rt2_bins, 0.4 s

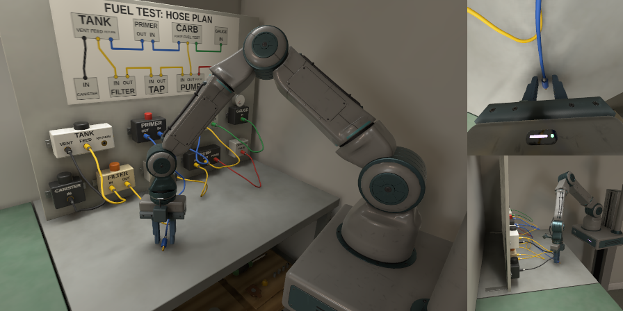R 511 241 20, -3 4 -100, -76 -65 0, 28. Camera 5 610 509, 57 -73 -37, -78 -63 4

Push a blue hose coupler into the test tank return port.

0 128 128 133 128 128 128 254
